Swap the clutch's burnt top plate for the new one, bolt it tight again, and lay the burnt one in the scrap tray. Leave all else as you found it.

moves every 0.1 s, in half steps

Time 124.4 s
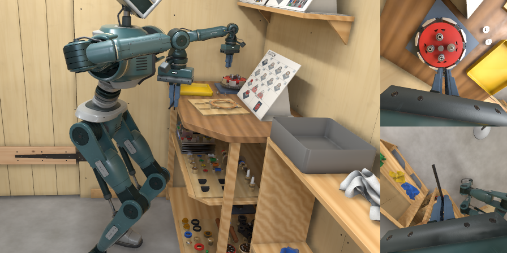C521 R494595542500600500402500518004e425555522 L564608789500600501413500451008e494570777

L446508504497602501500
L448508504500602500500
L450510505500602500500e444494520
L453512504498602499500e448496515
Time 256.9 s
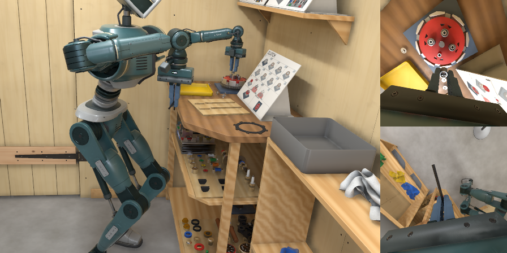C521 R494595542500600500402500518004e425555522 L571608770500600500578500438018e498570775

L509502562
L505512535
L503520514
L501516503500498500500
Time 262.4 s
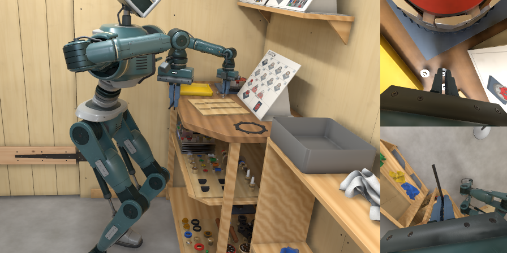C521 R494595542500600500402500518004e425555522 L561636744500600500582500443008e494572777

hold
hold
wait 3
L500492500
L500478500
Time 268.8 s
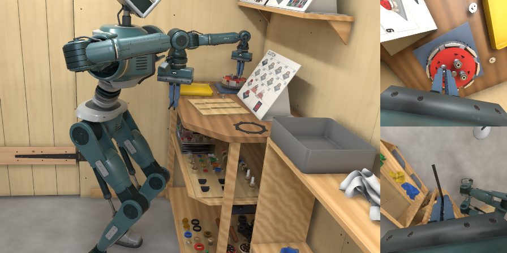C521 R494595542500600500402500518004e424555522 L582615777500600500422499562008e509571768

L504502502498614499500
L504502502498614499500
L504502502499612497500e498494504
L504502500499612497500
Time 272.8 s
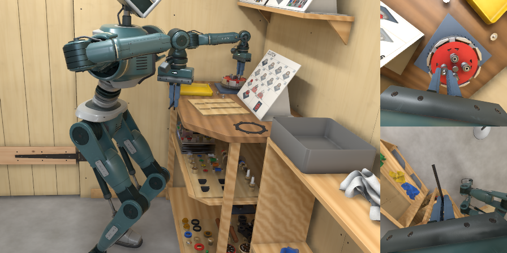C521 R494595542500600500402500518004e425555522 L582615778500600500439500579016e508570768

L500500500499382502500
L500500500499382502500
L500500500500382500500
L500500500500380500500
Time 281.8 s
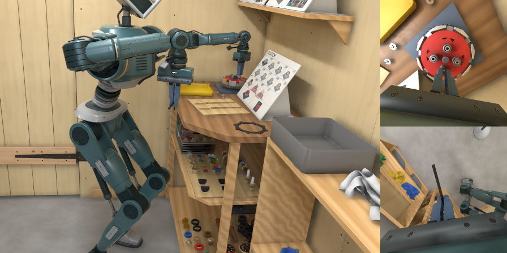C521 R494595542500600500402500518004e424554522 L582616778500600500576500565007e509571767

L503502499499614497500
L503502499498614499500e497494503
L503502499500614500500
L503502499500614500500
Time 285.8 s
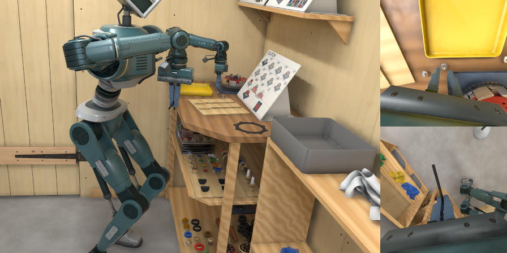C521 R494595542500600500402500518004e424554522 L549628747500600501514499599018e483568781

hold
hold
L502510501500488500500
L502520501500480500500
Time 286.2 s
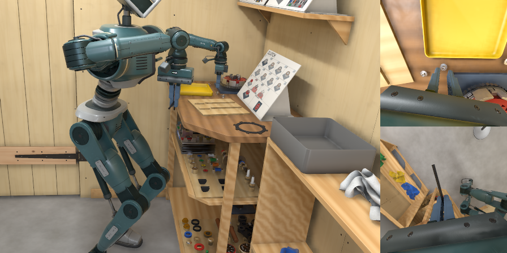C521 R494595542500600500402500518004e424554522 L550629747500600500509500600018e483568781

L502526501500484500500
L500526500
L500526500
L501522498
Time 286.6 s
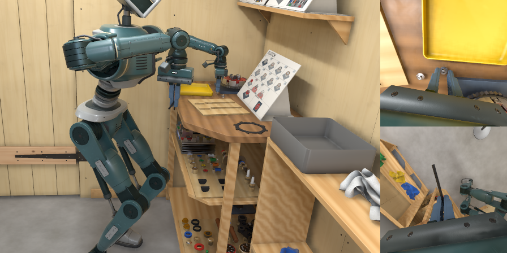C521 R494595542500600500402500518004e424554522 L550634747500600500504500600018e483568781

L500514500
hold
hold
hold
L500500500499500502481
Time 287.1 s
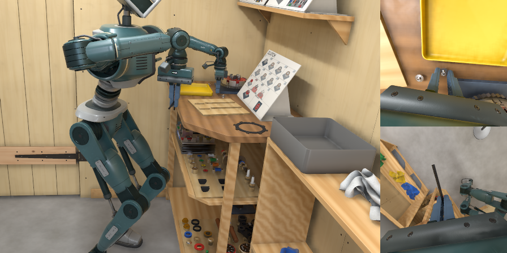C521 R494595542500600500402500518004e424554522 L550636747500600500504500600018e484568781

hold
hold
hold
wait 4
L500498500
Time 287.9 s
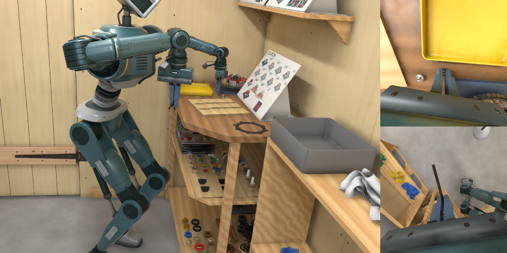C521 R494595542500600500402500518004e424554522 L550635747499600500504500600008e484569781

L500486500
L500472500
L500454500
L501440503
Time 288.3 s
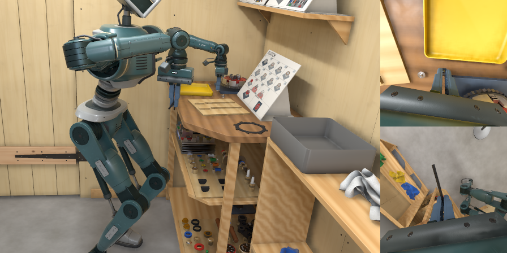C521 R494595542500600500402500518004e424554522 L550630748500600500504500600008e483568781

L506436511
L512442522500494500500
L515458526500462500500
L515474526500426500500
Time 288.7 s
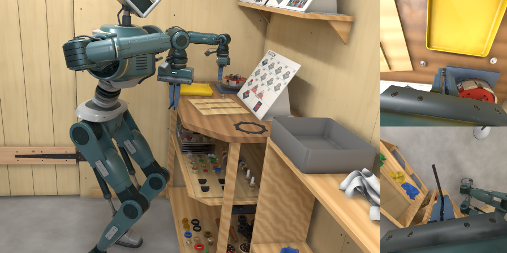C521 R494595542500600500402500517004e424554522 L552618751500600500493500600008e483568781

L516480528500408500500
L518482534500404500500
L521484537500404500500
L522486540502402501500
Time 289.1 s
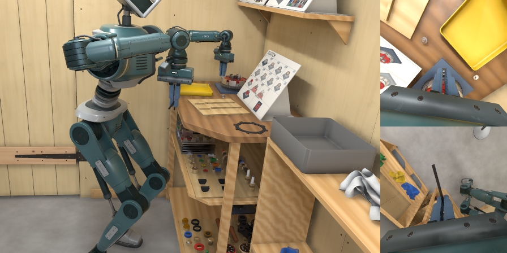C521 R494595542500600500402500517004e424554522 L556614758500600499430500572008e485568781

L524486542502404501500
L524486542500404500500
L524486542500404500500
L523486544502404501500
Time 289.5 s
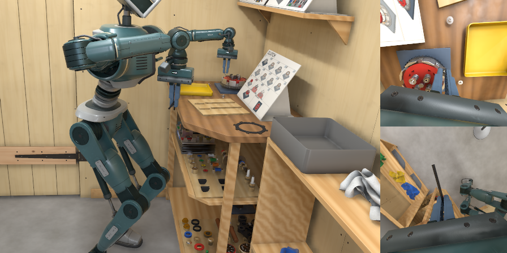C521 R494595542500600500402500518004e424554522 L561611767500600499400500508008e488569780

L525486543502404501500
L525486543500404500500
L524486542500404500500
L524486542500404500500
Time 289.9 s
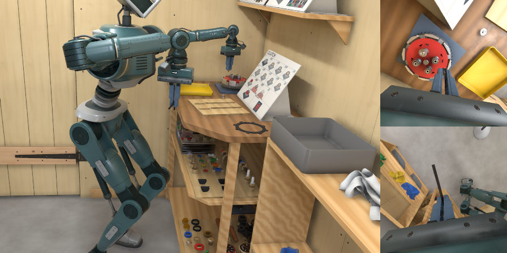C521 R494595542500600500402500518004e424554522 L566608777500600499419499441008e493570777

Re500502500 L524488542502404501500e525496487
L521492537502408501500
L517504531503428499500
L513520525502452501500
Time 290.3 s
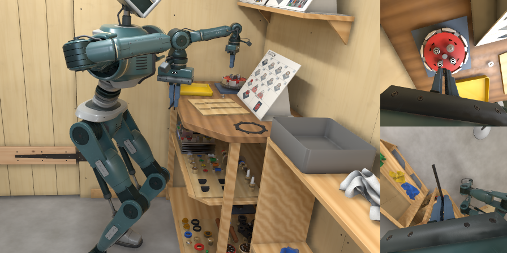C521 R494595542500600500402500518004e424554522 L570606784500600500466500406008e498569775

L507526514500476500500
L503524503
L499514502
L500506500
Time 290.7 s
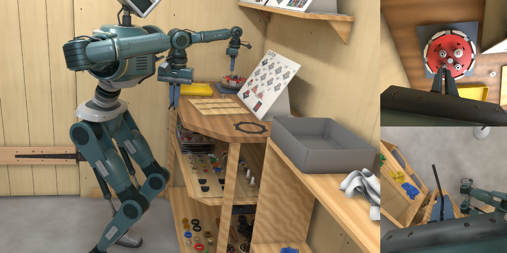C521 R494595542500600500402500518004e424554522 L571611786500600500481500402008e499570774

hold
hold
L500506500500492500500
L500514500500486500500
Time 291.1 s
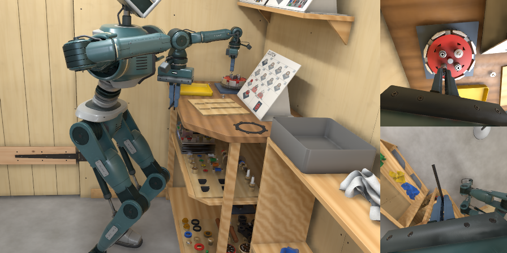C521 R494595542500600500402500518004e424554522 L571612786500600500483500401008e499570775

L500520500
L500518500
hold
hold
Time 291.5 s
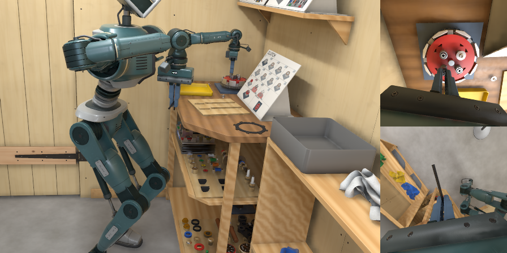C521 R494595542500600500402500518004e424554522 L571615786500600500487500401008e498571775

hold
L500502500500546500500
L500500500500592500500
L500500500500612500500
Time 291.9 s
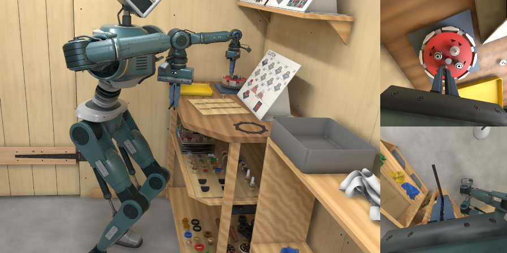C521 R494595542500600500402500518004e424554522 L571615786500600500447500415008e498571775

L502500501501612498500
L502500501499612497500
L502500501498614499500
L502500501500614500500
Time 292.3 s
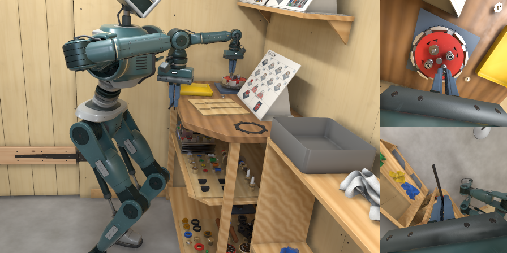C521 R494595542500600500402500518004e424554522 L571615786500600499402499482008e498571775

L502500501501612498500
L502500501501612498500
L502500501501614498500
L502500501501614498500
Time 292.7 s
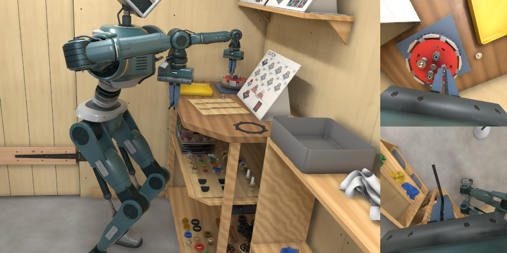C521 R494595542500600500402500518004e424554522 L571615786499600500421500561008e498571775

L502500501499614497500
L502500501498612499500
L502500501500612500500
L502500501501614498500
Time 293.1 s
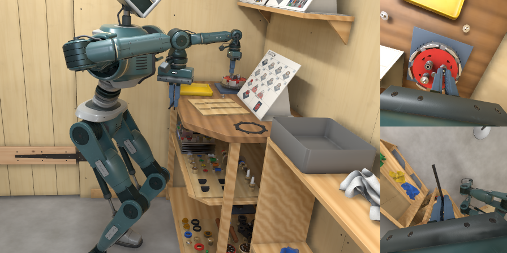C521 R494595542500600500402500518004e424554522 L571615786499600500491500600008e498571775

L502500501499614497500
L502500501499612497500
L503500499500612500500e499494502
L503500499500614500500
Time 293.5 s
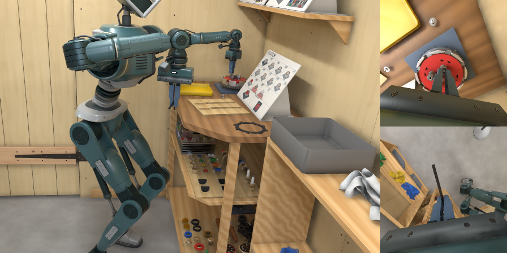C521 R494595542500600500402500518004e424554522 L571615786500600500560500580008e498571775

L503500499498614499500
L503500499498614499500
L503500499498614499500
L503500499499614497500
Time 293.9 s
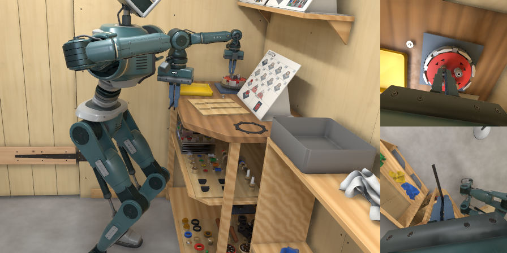C521 R494595542500600500402500518004e424554522 L571615787499600500600501509008e498571775

L503500499499612497500
L503500499500612500500
L503500499500614500500
L501500498500614500500
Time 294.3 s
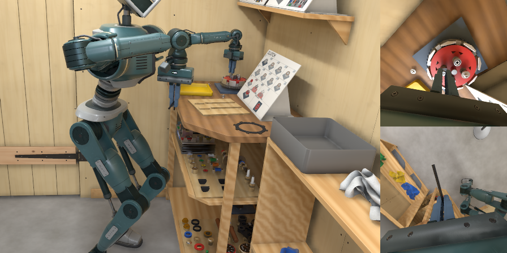C521 R494595542500600500402500518004e424554522 L571615786500600500566501425008e498571775

L500500500499606497500
L500500500498568499500
L502500501500526500500
hold
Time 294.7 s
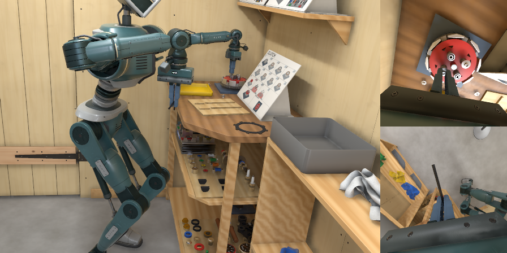C521 R494595542500600500402500518004e424554522 L571615786500600500531500405008e498571775

hold
L500500500500500500510
L500498500500492500508
L500498500500450500500
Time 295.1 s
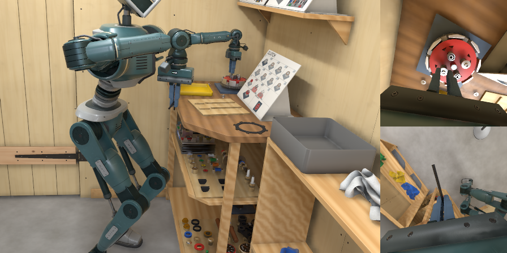C521 R494595542500600500402500518004e424554522 L571615786500600500537500407016e498571775

L500500500500406500500
L500502500500386500500
L500500500502382501500
L500500500502382501500
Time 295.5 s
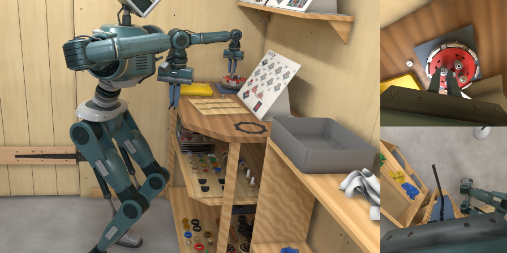C521 R494595542500600500402500518004e424554522 L571615786500600501593500464016e498571775

L500500500500382500500
L500500500500382500500e499494502
L500500500500380500500
L500500500500380500500
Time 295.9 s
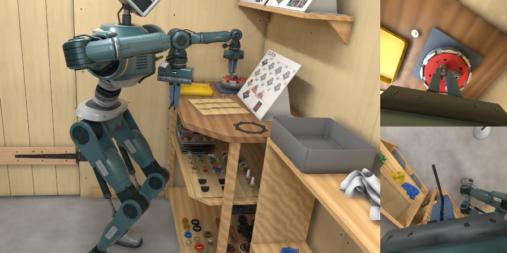C521 R494595542500600500402500518004e424554522 L571615786500600500587500549016e498571775

L500502500500382500500
L500500500500382500500
L500498500500382500500
L500500500500382500500
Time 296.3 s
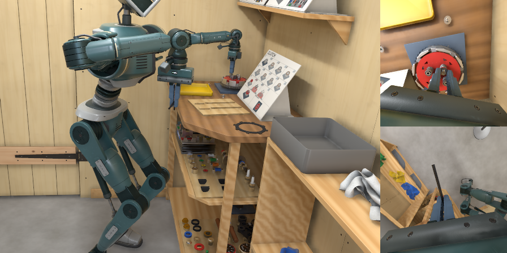C521 R494595542500600500402500518004e424554522 L571615786500600500519500598016e498571775

L500500500500382500500
L500500500500382500500
L500500500499380502500
L500500500499380502500
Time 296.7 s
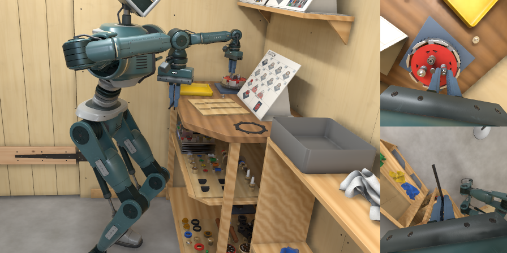C521 R494595542500600500402500518004e424554522 L571615786500600500437500577016e498571775

L500500500500382500500
L500500500502382501500
L500500500500382500500
L501500498500382500500
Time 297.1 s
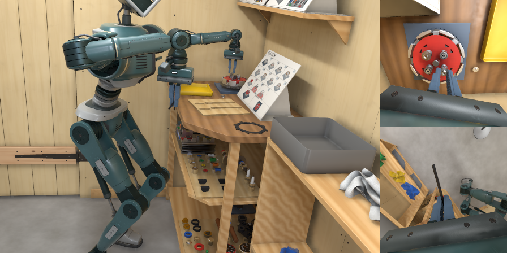C521 R494595542500600500402500518004e424554522 L571615786500600500400500502016e498572775

L500500500500382500500
Re499500502 L500500500499382502500e500494500
L500500500499388502500
L499498502500428500500
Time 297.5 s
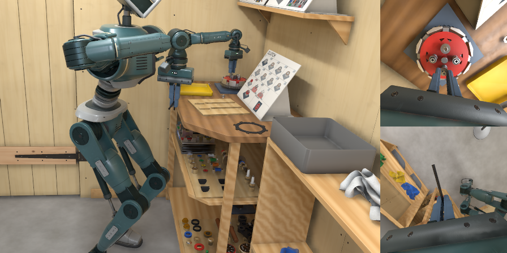C521 R494595542500600500402500517004e424554522 L572615786500600500430500428016e498571775

hold
L500502500500496500500
hold
hold
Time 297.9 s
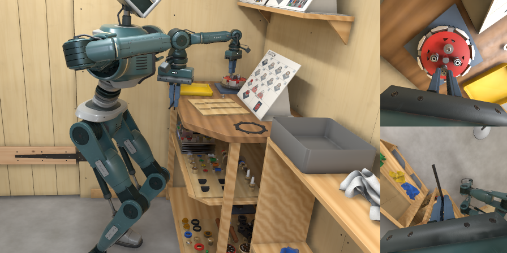C521 R494595542500600500402500517004e424554522 L571615786500600500434500425016e498571775

L500500500500502500484
hold
hold
hold
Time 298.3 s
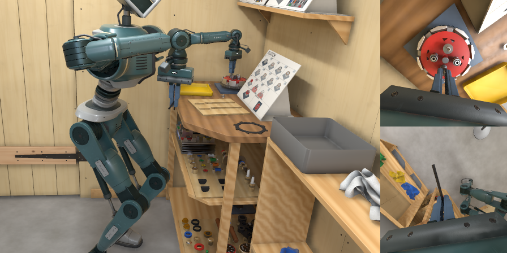C521 R494595542500600500402500517004e424554522 L571615786500600500433500426008e498571775

L500500500500508500500
L500500500500548500500
L502500501500592500500
L502500501500614500500
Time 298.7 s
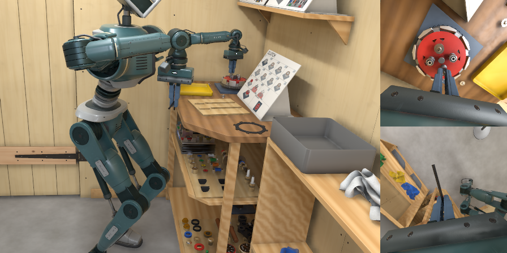C521 R494595542500600500402500517004e424554522 L571615786500600500408500462007e498571775

L502500501501618498500
L502500501501618498500
L502500501498618499500
L502500501498618499500
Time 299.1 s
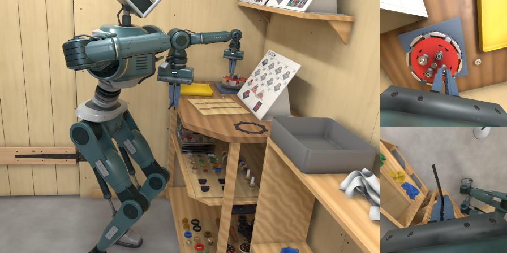C521 R494595542500600500402500517004e424554522 L571615786499600499411500546007e498571775

L502500501501618498500
L502500501501618498500
L502500501499620497500
L502500501499620497500
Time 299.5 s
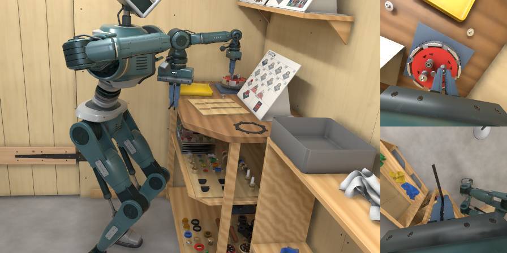C521 R494595542500600500402500517004e424554522 L571615786500600500479500598007e498571775

L502500501499618497500
L502500501501618498500
L503500499501618498500
L503500499500620500500
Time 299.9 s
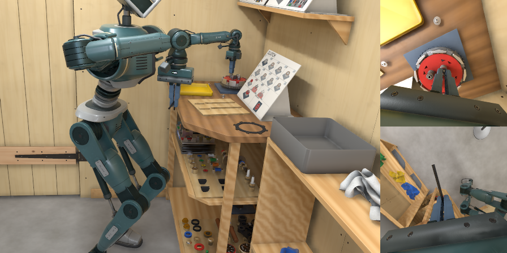C521 R494595542500600500402500517004e424554522 L571615787500600500560500580007e498571775

L503500499500620500500
L503500499498618499500e499494502
L503500499498618499500
L503500499498620499500
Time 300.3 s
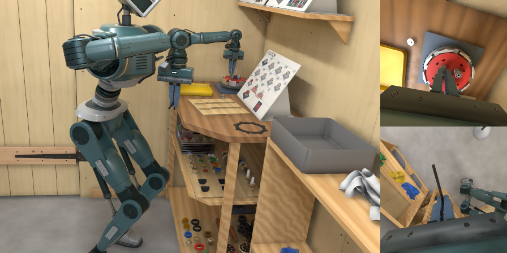C521 R494595542500600500402500517004e424553522 L571615787500600500600500505007e498571775

L503500499500620500500
L501500498500618500500
L501500498499618497500
L501500498498618499500
